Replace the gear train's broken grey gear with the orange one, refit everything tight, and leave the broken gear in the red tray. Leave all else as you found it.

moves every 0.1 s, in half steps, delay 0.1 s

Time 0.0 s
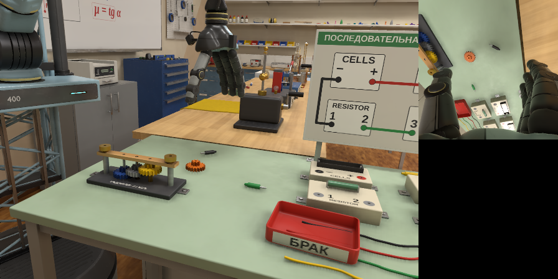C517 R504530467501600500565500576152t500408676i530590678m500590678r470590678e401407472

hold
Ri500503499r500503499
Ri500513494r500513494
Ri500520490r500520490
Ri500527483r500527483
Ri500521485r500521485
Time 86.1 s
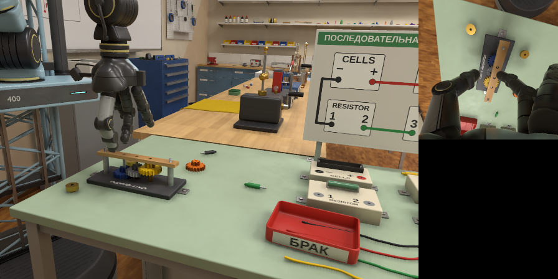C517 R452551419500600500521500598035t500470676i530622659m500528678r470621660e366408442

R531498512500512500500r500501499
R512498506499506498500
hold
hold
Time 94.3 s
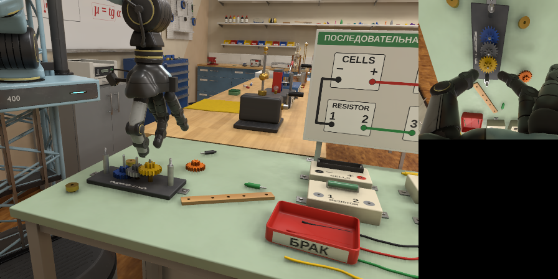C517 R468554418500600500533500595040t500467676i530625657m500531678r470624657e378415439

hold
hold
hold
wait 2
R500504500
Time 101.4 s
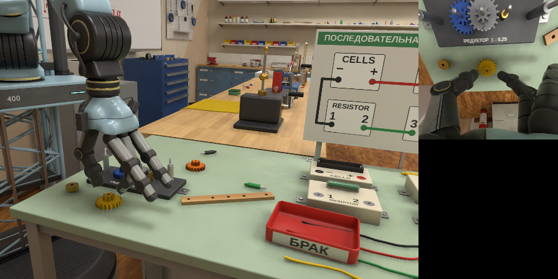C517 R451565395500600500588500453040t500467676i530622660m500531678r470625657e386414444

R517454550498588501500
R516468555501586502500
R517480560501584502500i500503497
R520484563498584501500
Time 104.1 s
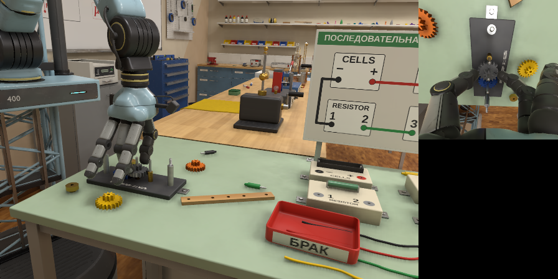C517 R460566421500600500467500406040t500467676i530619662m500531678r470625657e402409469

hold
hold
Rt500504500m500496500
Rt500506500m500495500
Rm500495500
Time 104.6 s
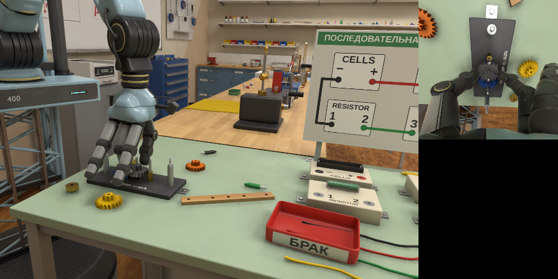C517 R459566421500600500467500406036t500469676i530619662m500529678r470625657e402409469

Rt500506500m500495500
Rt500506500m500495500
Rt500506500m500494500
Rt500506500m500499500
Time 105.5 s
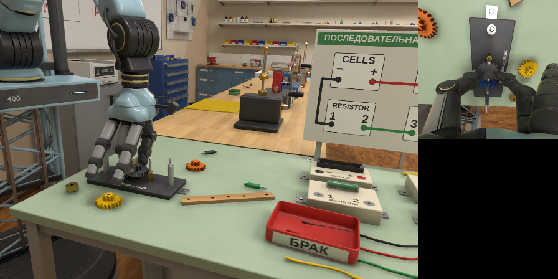C517 R459566421500600500467500406025t500476676i530620661m500525679r470622659e402409469

R500486500i500494504r500492506
R500476500i500497502r500492506
R500470500r500492505
R500464500i500502499r500492505
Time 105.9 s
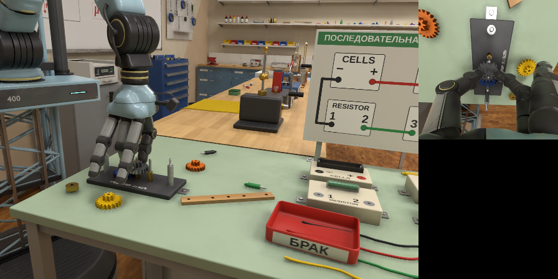C517 R459563421500600500467500406025t500476676i530606671m500525679r470613667e401408470

R500464500r500492505
R500466500r500492505
R500474500
R500484500
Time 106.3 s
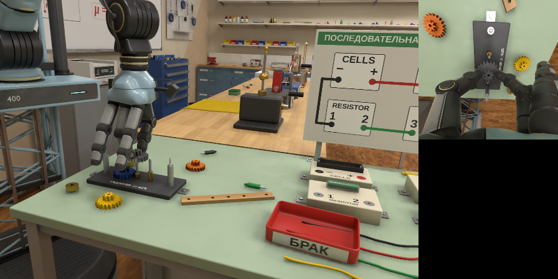C517 R459556421500600500467500406025t500476676i530608670m500525679r470603673e397404473

R499492498
R499496498
hold
hold
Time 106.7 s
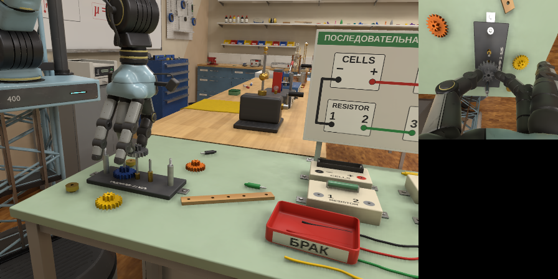C517 R459554421500600500467500406025t500476676i530608670m500525679r470599675e396403473

R511492494499500498500
R523484488499500496500
R544484475498502494500
R564488462497502492500
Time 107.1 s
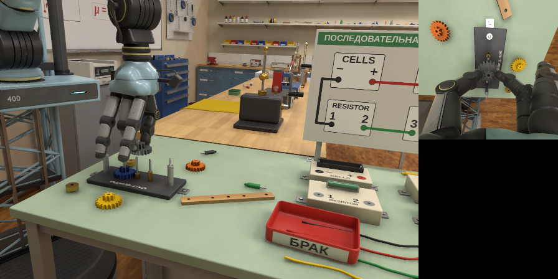C517 R463551419502600499467500406025t500476676i530608670m500525679r470599675e396403473

R584494452496502491500
R593498448494504489500
R596500445496504488500
R598502444496502488500
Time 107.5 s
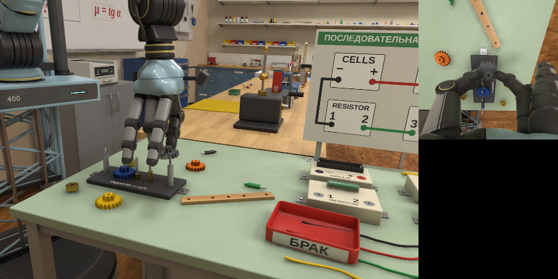C517 R481550409508600496464499407025t500476676i530608670m500525679r470599675e403409469

R600502443496502491500
R601504444498504494500
R601504444
R598506441499504498500
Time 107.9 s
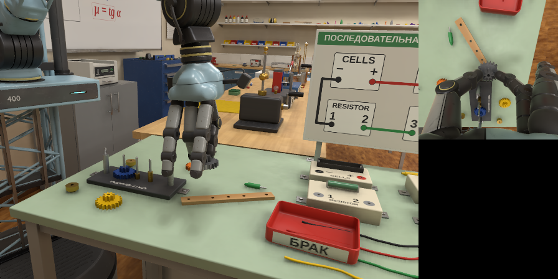C517 R502551397512599495462500407025t500476676i530608670m500524679r470599675e414421462

R598508441
R598512444499502498500
R589514448500504497500
R579514456
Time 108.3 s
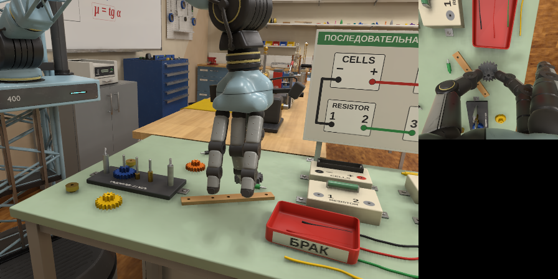C517 R523552384512599495461500408025t500476676i530608670m500524679r470599675e427440455

R570516460498502497500
R561520464
R553522470499502498500
R541524474
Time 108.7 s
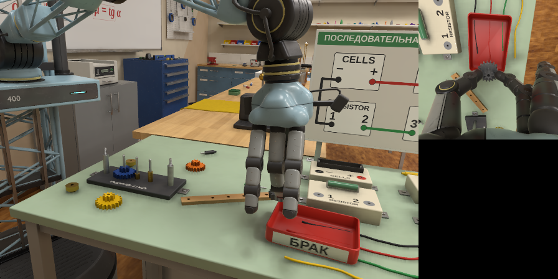C517 R537556376512599495459500409025t500476676i530608670m500524679r470599675e436462448

R528528484
R516524491
hold
hold
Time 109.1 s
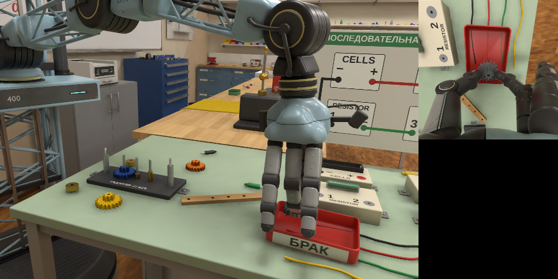C517 R542561373512599494459500409025t500476676i530608670m500524679r470599675e440480445

hold
R500500500
hold
hold
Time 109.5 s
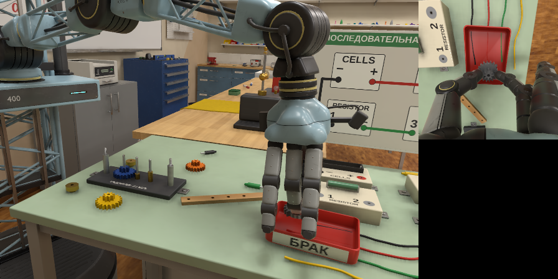C517 R542561373513599494459500409025t500476676i530608670m500524679r470599675e440480445

hold
R498502501
R496506505
R498516507
R499526506
R500534503
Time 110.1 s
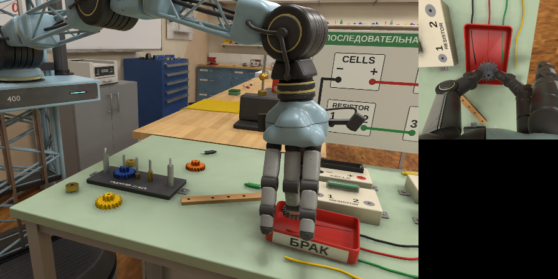C517 R542562374513599494459500409025t500476676i530608670m500524679r470599675e440478445

R498534501
R498526501
R500520500
R500512500
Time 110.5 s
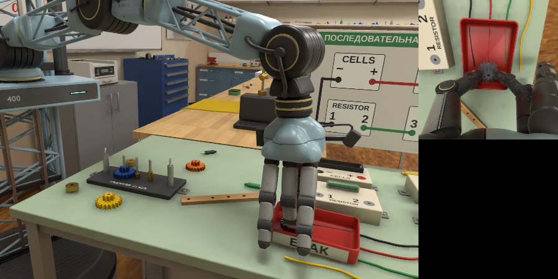C517 R542569374513599494459500409025t500476676i530608670m500524679r470599675e441480445

R500506500
hold
R500502500
hold
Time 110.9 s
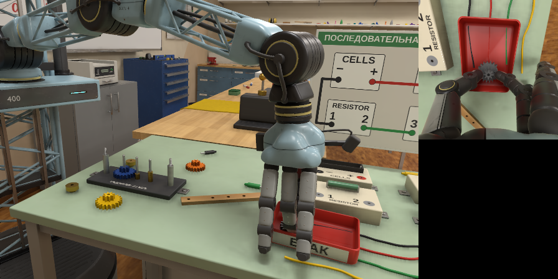C517 R542571374513599494459500409025t500476676i530608670m500524679r470599675e441481445

hold
hold
R500498500t500503498i500504497m500492497r500506496
R500496500t500498499i500511492m500499498r500517489
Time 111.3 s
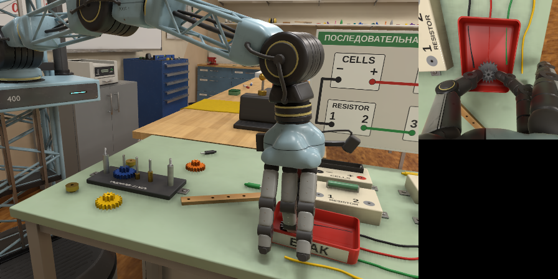C517 R542571374513599494459500409025t500476676i530608670m500524679r470599675e441481445

R500494500t500494500i500510493m500503499r500519488
R500486500501500502500t500494500i500509493m500505500r500516489
R498474501i500506495r500511491
R497460500502500503500
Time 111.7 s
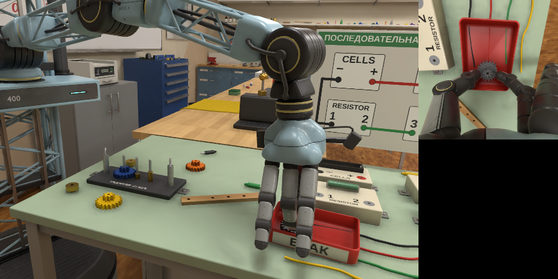C517 R542569374512599495459500409033t500471676i530619662m500527678r470620661e441482445

R495450504502498506500t500499500i500505496
R487462520502490506500r500503497
R474478542500480507500
R460484563502470509500
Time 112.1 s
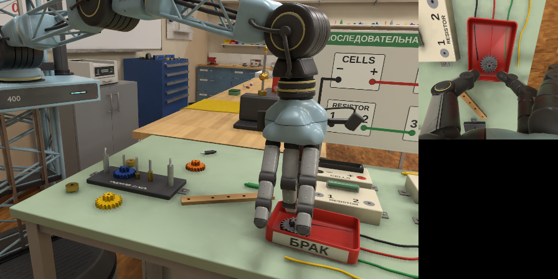C517 R540561377509600496463500407035t500470676i530623659m500528678r470622659e441478446

R452488573503462510500r500504496
R446494581503456510500e473400530
R442494589503452510500
R440496593503450508500
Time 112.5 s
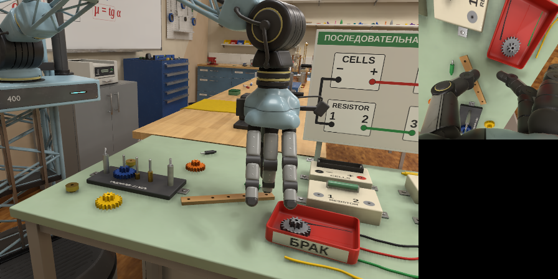C517 R529559393503600499492499400035t500470676i530623659m500528678r470622659e436456453

R440498593501450504500
R438500591501452502500
R437500592501452502500
R438502591502452503500
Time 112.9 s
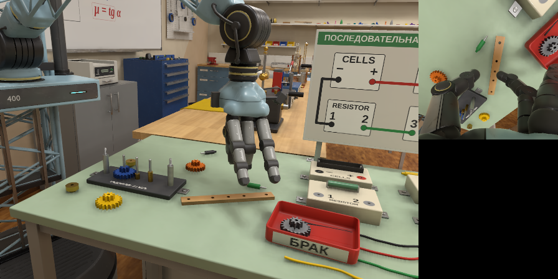C517 R516559413501600499528499404035t500470676i530623659m500528678r470622659e428436460

R438502591501452502500
R440504590501452502500
R439508588501452502500
R446512581501456502500
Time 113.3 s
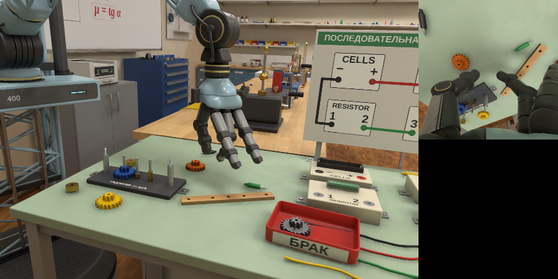C517 R503560433501600499561499421035t500470676i530623659m500528678r470622659e419422467

R453516570503462500500
R466518551502474503500
R478520531502486503500
R492514513501494502500
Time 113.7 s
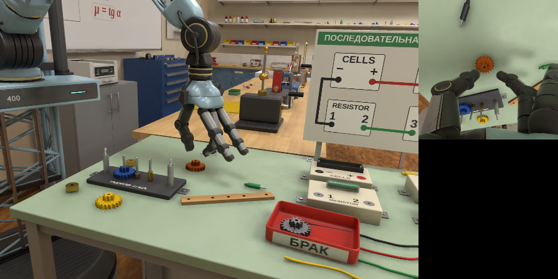C517 R494564446500600500578500438035t500470676i530623659m500528678r470622659e414416471

R497506502
hold
hold
hold
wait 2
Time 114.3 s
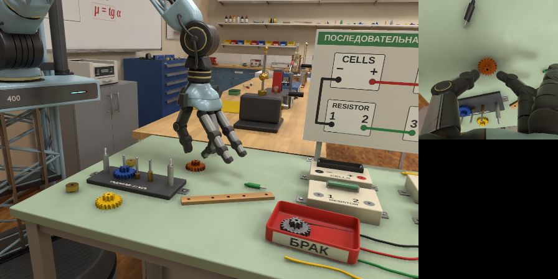C517 R494565447500600500579500439035t500470676i530623659m500528678r470622659e414416471

R500506500t500498500m500502500
R499512498
R499522498
R499526498
R500526500
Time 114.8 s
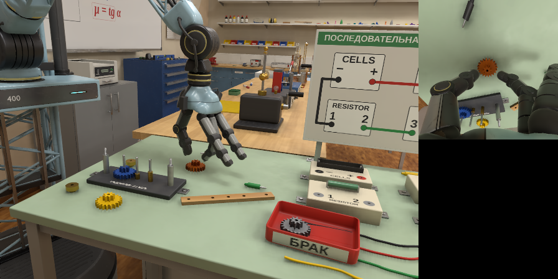C517 R494568447500600500579500439039t500468676i530623659m500530678r470622659e415418470

R500520500
R498512501
R500506500
R500502500
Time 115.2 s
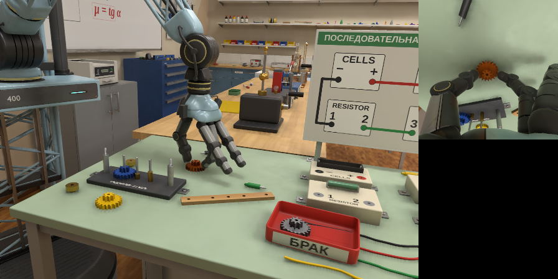C517 R494572447500600500579500439039t500468676i530623659m500530678r470622659e417420469

hold
hold
hold
Rt500503500m500497500r500503497
Rt500505500m500495500
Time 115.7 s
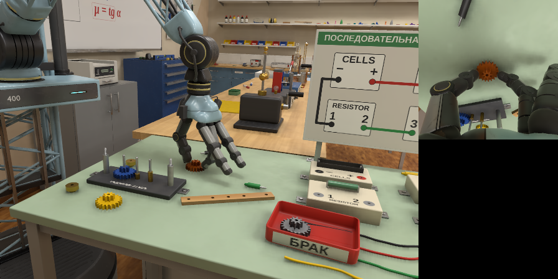C517 R494573447500600500579500439039t500468676i530623659m500530678r470622659e417420469

hold
Rt500505500m500495500r500503497
Rt500505500m500495500
Rt500505500m500495500
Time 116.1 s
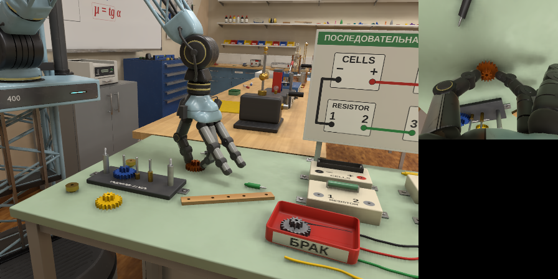C517 R494573447500600500579500439029t500473676i530623659m500525678r470621661e417420469

Rt500502499i500501499m500496498r500503497
Rt500505498i500498502m500491497r500500499
R500498500i500493506r500495504
R500490500i500491507r500494505
R499476498500490500500i500491507r500495504
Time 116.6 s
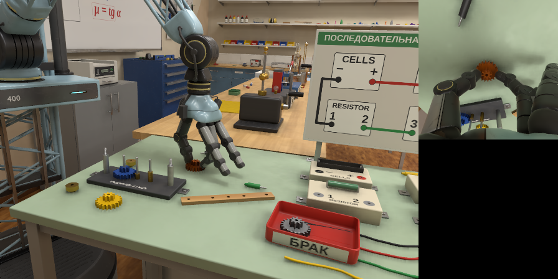C517 R494572447500600500579500439029t500473676i530618663m500525678r470615666e417420469

R495460496500472500500i500493505r500496503
R484448489502448499500i500494504e454476475
R472440479502426499500e438472464
R456444465500416500500i500496502r500498501e432472459
